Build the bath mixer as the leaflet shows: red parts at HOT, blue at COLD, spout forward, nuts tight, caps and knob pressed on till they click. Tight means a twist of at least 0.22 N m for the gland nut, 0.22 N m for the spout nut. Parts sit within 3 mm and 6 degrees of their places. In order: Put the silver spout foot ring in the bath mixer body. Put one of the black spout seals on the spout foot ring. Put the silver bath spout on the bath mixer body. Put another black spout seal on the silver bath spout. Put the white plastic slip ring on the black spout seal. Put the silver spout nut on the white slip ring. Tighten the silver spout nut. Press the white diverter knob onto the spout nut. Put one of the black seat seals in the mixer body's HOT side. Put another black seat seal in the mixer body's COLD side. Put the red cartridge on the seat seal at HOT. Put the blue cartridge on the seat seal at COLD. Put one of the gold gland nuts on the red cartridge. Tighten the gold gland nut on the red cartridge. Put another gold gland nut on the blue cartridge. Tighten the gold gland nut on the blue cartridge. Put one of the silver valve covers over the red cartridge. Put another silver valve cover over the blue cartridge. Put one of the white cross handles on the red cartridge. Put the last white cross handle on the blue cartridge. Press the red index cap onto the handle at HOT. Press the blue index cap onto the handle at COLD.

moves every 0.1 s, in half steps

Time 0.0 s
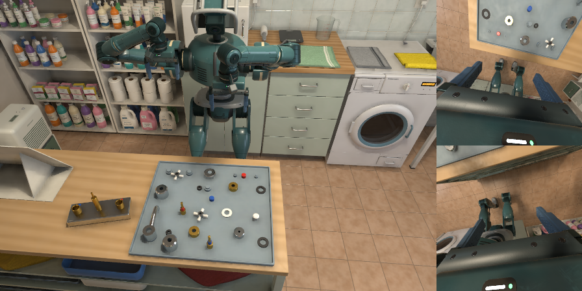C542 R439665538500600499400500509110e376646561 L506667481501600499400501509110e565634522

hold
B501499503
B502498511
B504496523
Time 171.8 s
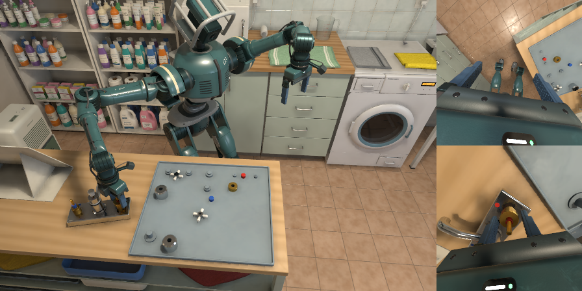C542 R401732425500600499587500452049e372662493 L570667500501600500425501434110e581633572

R500500500500392500500
R500500500500400500500
R500500500500438500500
R500500500500478500500
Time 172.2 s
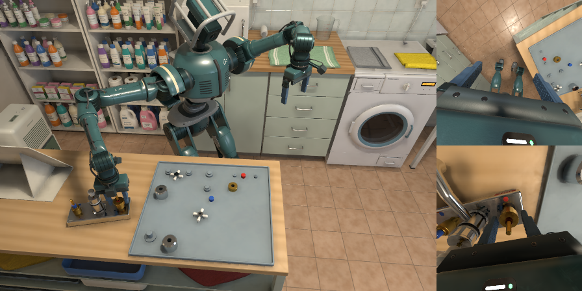C542 R401732425500600499599500517049e372663493 L570667500501600500425501434110e581633572

R498500499500496500500
hold
hold
R502500501500500500472
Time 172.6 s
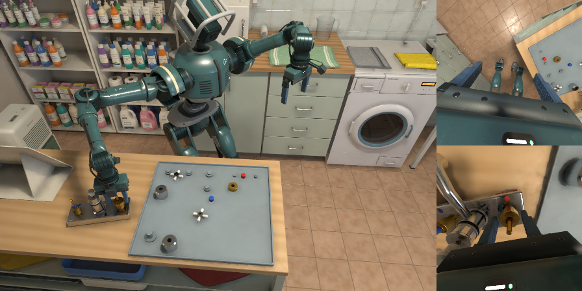C542 R401732425500600499598500519049e372663493 L570666500501600500425501434110e581633572

hold
R500500500
hold
R500500500500508500500
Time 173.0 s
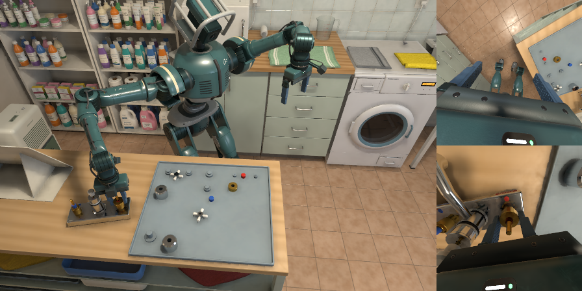C542 R401732425500600499598501519038e372663493 L570667500501600500425501434110e581633572

R500500500500546500500
R500500500500588500500
R500500500500606500500
R500500500500608500500e499502502
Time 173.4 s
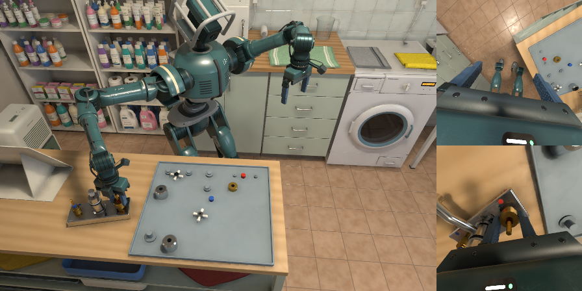C542 R401732425500600499594500465038e372662493 L570667500501600500425501434110e581633572

R500500500500608500500
R500500500500608500500
R500500500500610500500
R500500500500610500500
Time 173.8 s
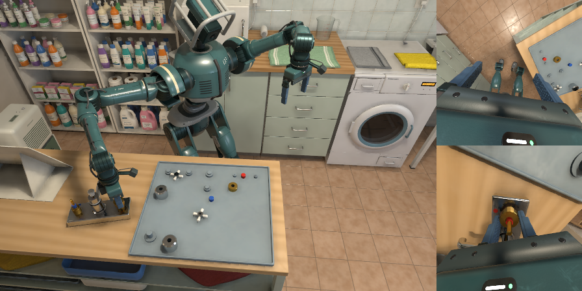C542 R401732425500600500538500408038e372662492 L570667500501600500425501434110e581633572

R500500500499610502500
R500500500499608502500
R500500500498608499500e498504503
R500500500498608499500
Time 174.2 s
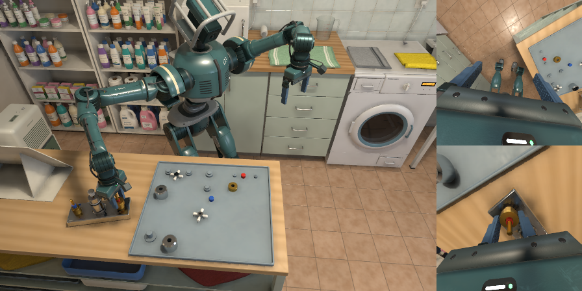C542 R401733425500600500468500405038e372662492 L570667500501600500425501434110e581633572

R500500500499610502500
R500500500500610500500
R500500500500608500500
R500500500500608500500
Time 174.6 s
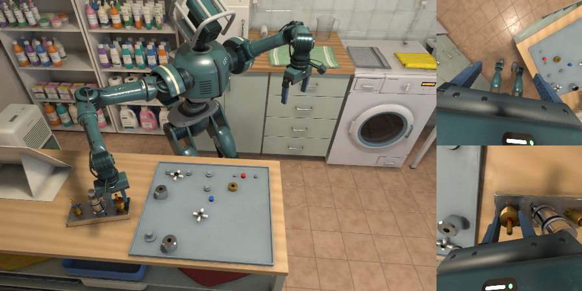C542 R401733425500600499405500469038e372661492 L570667500501600500425501434110e581633572

R500500500500610500500
R500500500500610500500
R500500500500608500500e499502502
R500500500500608500500
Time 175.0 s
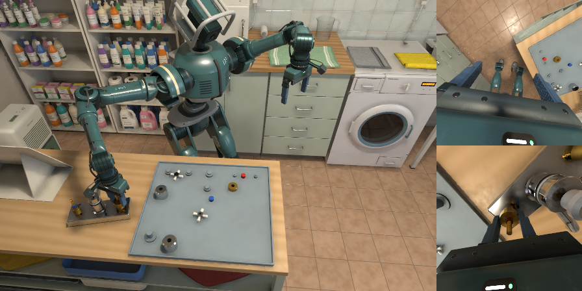C542 R401733425500600499412500548038e372661492 L570666500501600500425501434110e581633572

R500500500500610500500
R500500500500610500500
R500500500500608500500
R500500500500610500500
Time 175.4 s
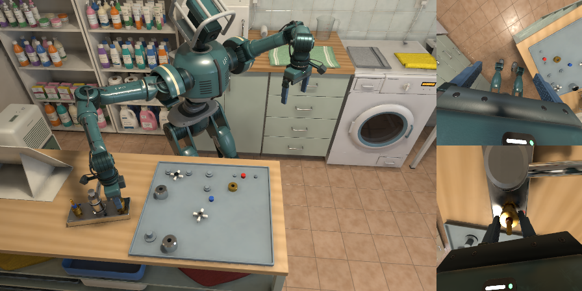C542 R401733425500600499476501597038e372660492 L570667500501600500425501434110e581633572

R500500500500610500500
R500500500500608500500e499502502
R500500500500608500500
R500500500500602500500
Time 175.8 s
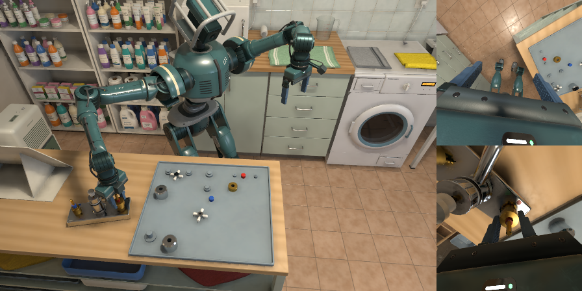C542 R401733425500600499555501584038e372660492 L570667500501600500425501434110e581633572

R500500500500564500500
hold
R500500500500504500500
hold
